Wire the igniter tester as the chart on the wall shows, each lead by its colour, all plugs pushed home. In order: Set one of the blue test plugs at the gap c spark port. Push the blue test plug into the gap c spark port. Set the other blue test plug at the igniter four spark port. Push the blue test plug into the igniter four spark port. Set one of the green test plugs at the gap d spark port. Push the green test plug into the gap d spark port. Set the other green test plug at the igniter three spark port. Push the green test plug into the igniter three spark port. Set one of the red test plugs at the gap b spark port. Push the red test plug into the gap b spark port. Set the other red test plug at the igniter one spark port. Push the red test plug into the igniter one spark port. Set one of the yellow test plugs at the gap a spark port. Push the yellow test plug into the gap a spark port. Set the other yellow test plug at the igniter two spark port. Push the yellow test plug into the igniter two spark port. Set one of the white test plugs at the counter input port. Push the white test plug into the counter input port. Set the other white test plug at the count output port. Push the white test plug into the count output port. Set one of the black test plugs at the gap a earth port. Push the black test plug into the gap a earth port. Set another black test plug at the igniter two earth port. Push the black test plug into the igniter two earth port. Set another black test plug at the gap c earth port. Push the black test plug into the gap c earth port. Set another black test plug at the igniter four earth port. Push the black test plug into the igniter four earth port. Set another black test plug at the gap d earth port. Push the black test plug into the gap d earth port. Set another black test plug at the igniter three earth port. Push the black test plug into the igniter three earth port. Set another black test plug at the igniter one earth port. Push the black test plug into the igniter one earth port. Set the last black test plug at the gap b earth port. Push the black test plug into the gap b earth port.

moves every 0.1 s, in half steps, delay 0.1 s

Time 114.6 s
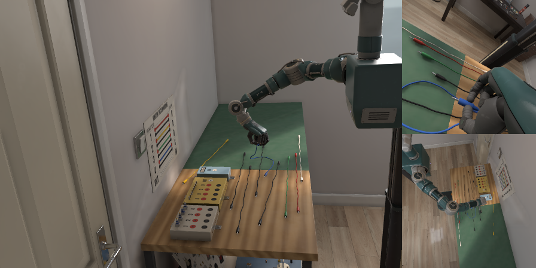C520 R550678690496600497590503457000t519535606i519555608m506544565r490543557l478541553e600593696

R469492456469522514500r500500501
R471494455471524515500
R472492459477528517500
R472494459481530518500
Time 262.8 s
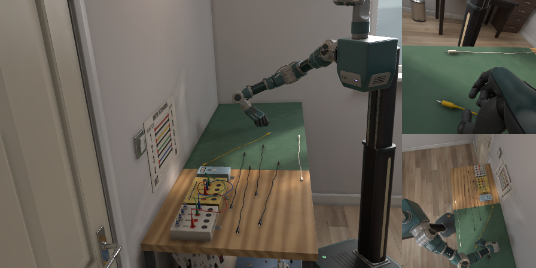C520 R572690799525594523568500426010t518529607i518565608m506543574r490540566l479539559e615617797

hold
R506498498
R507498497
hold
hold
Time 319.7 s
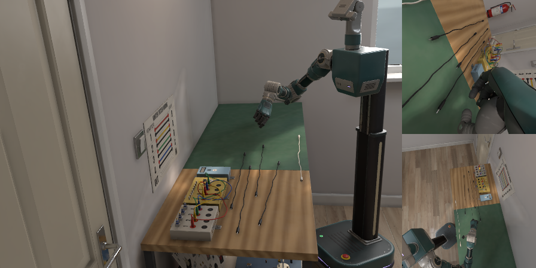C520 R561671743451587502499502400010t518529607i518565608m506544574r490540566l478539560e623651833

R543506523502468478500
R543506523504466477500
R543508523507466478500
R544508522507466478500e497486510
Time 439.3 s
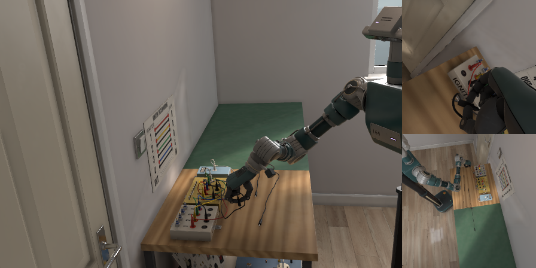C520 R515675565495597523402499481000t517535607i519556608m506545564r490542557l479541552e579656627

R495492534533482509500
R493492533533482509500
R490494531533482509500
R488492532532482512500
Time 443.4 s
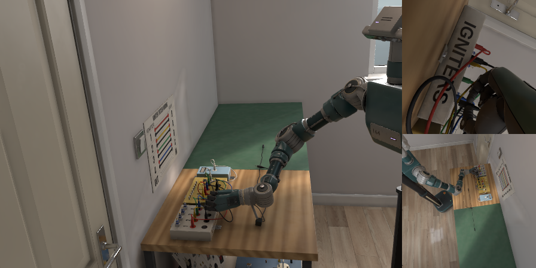C520 R488689589431523569427487432000t517535606i519555608m506544565r490542558l479541553e579651638

Rt502506497i501494497m500501498l500501499
Rt501507497i501493496r500501498
Rt501508496
Rt501509496i501491495m500500499l500500499
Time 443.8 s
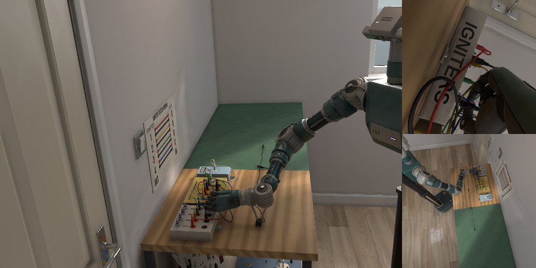C520 R488689589432523569427487432001t517535606i519555608m506545564r490543557l478542552e579651638

R502498499t501505498i501495497
R502494499t501504498
R502490499m500500501r499500501l501500501
R503490497
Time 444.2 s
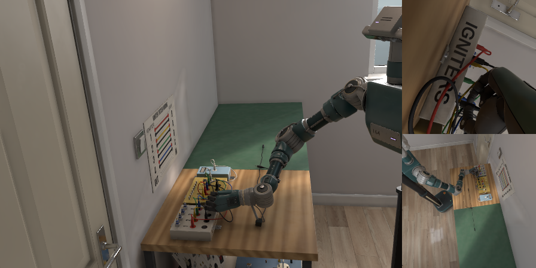C520 R488689589432523569427487432001t517535606i519555608m506545563r490543556l478542551e579651639

R504494494i501496498m500500502r500499501
R504498494
R503502497
R504506499
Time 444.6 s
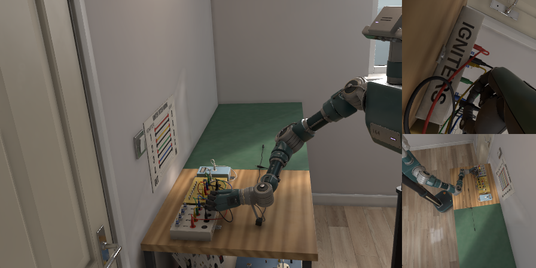C520 R488688588432523569427487432001t518535606i519555608m506545565r490542557l479542552e579651638

R504508499
hold
hold
R502500499
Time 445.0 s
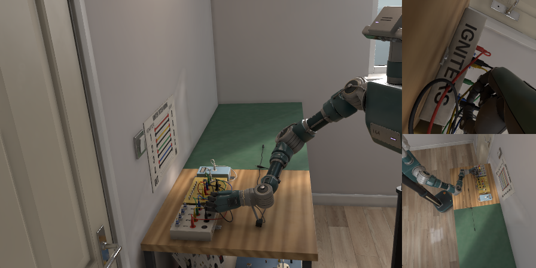C520 R488689588432523569427487432001t518535606i519556608m506545565r490542557l479542552e579652638

hold
hold
R504492499
R504484499
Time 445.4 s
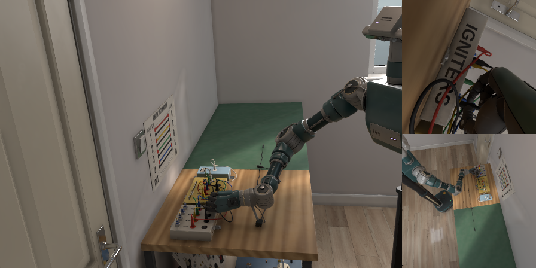C520 R488689588432523569427487432001t518535606i519556609m506545565r490542557l479542552e580652638

R504474499
R505470496
R508466493
R512466491
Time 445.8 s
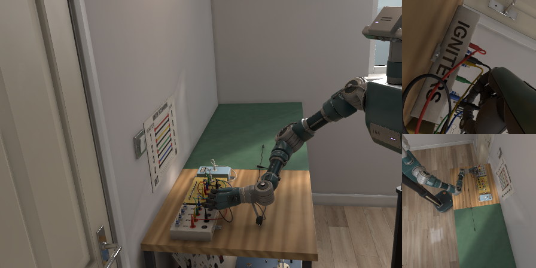C520 R489685588432523569427487432001t518535606i519556609m506545565r490542557l479542552e579650639

R514470493
R512478493
R509488495
hold
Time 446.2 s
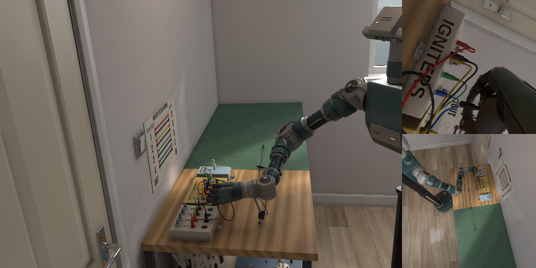C520 R491680586431523569428487432001t518535606i519556609m506545565r490542557l479542552e579650640

hold
hold
R501500502492498501500e498492507
R500504504483498500500
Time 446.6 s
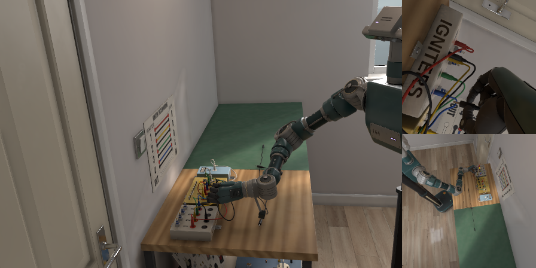C520 R491680586431525568428486432001t518535606i519556609m506545565r490542557l479542552e579649641

R501518504
R506534498494500500500
R506536493
R503530497500500500500
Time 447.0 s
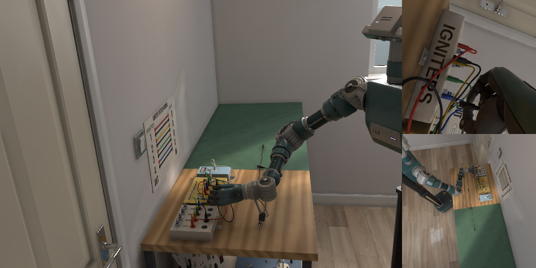C520 R491685586431529566428481433001t518535606i519556609m506545565r490542557l479542552e580651640

R500520500
R497512503
R492504507
R489500511
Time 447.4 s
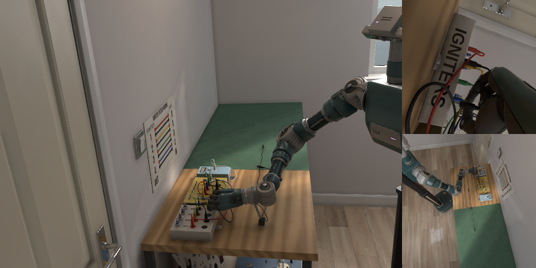C520 R489689587431529566428482433001t518535606i519556609m506545565r490542557l479542552e581652639

R490498508
R495500504
R500504500
R502506499
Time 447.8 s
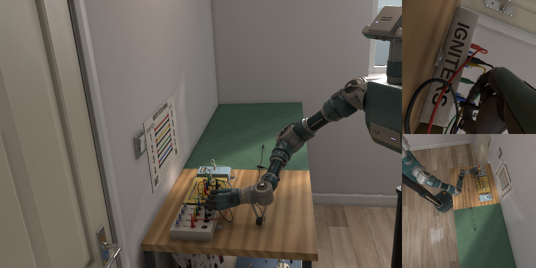C520 R488689589431529566428482433001t518535606i519556609m506545565r490542557l479542552e580651640

R504506499
hold
Rt501505498i501495497
Rt501504498
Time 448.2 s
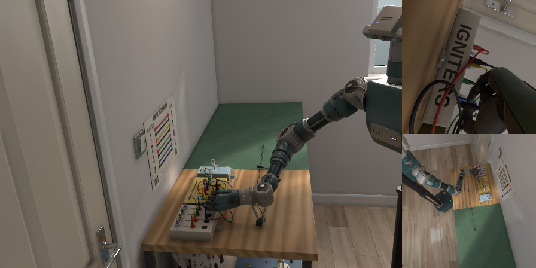C520 R488690588431529566428482433001t517535606i519556609m506545565r490542557l479542552e580652639

Rt501505498
Rt501507497i501493496
Rt501511495i501489494
Rt502516491i503485490
R502500499496498495500m500500499r500501499
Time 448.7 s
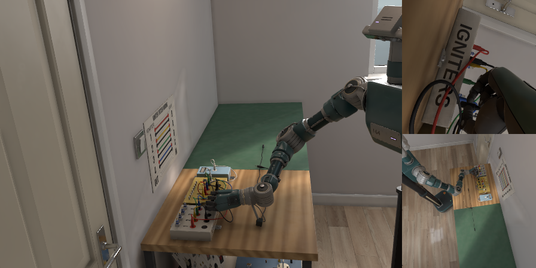C520 R488690588431529566428482433000t517535606i518556609m506545565r490542557l479542552e580652639

R502504499490498491500t503517490i504484489m500500498l500500499
R503506501488498490500t503518489i504483488
R502510499488496490500t503519488i504482487
R502508499490496491500r499500499
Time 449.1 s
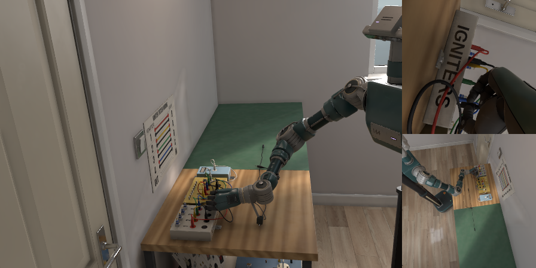C520 R488691588432537563428482433000t517535606i518556609m506545563r490543557l478542551e581651641

R502508499492498490500
hold
hold
R504506499
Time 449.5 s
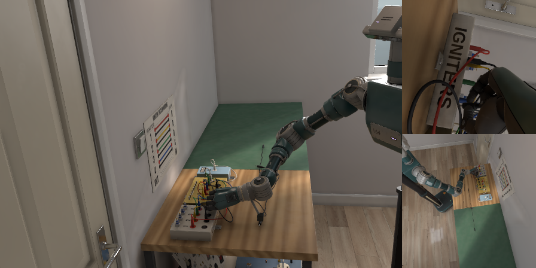C520 R488692588433543561428482433000t517535606i519556609m506545562r489543556l478542551e581650642

hold
hold
hold
hold
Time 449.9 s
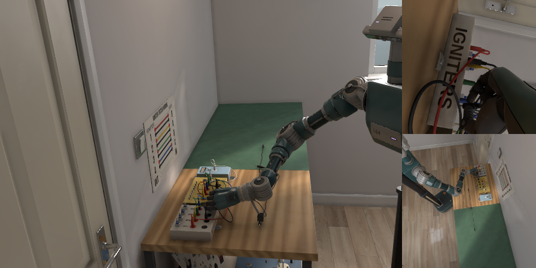C520 R488692588433543561428482433000t516535606i519556609m506545562r489543556l478542551e581650642

R502498499i504481486
R502494499t503516491i503485489m500500502r500500501l500500501
Rt502507496i501494495m500499507r500500504l500499503
R504494499t501500499i500503498m500500508r500499506l500499505
R502488499509500497500t500498500i499505499m500499511r500498508l501498507
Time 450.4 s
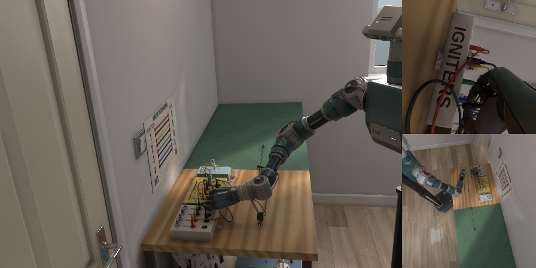C520 R488691589433543561428482433000t517535606i518557608m507544567r490542560l478541554e581650643

R500482500519500493500t500497500i499505499m500500509e484484497
R498476501523502493500m500499505r501498504l501499503e481482494
R499478503523502493500t500499500i500501500r500500502
R501486502i500499500r500500501
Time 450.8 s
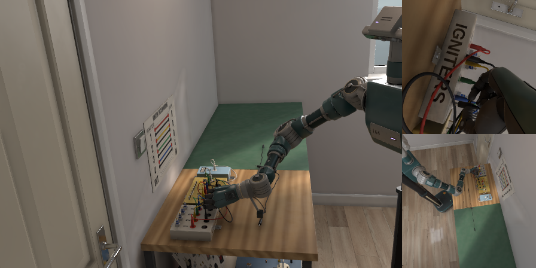C520 R488688589435538566427494432005t517533606i518562608m507543575r490540566l479539559e578647642

Rm500500499
hold
Rt500502500i500497500
Rt500504500i501495500
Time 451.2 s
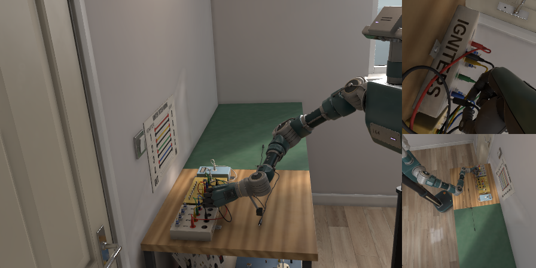C520 R487687590436536568427497432004t518533606i518560608m507543574r490540566l479539559e577647642

Rt500504500
Rt500503500i501495500
Rt500502500i500495500
Rt500500499i500498499
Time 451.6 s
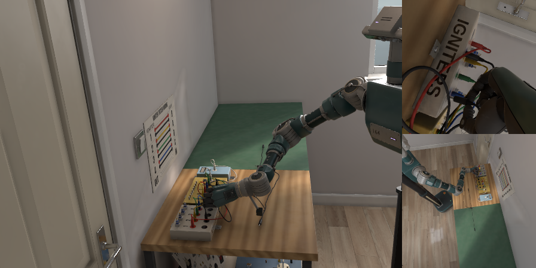C520 R487687590436536568427497432000t518537606i519555608m507543574r490540566l479539559e577647642

Rt501506496i501493496m500500497r500500497l500500498
Rt501508495i502492495l501500497
Rt501507497m500500497r500500497
Ri501495498m500500497r500500497l501501497
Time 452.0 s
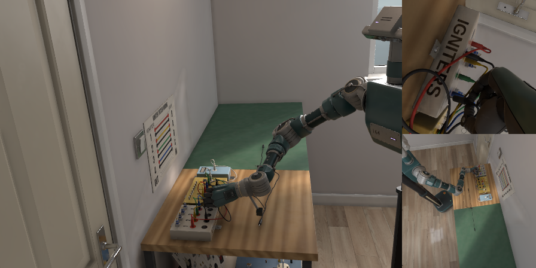C520 R487687590436536568427497432000t518539605i521550606m507543571r490540563l479539557e577647642

Rt501506498i500495498m500500497r500500497
Rt501507497m500500497l500500498
Ri500494497m500500497r500500497l500500498
Rm500500497l500500498
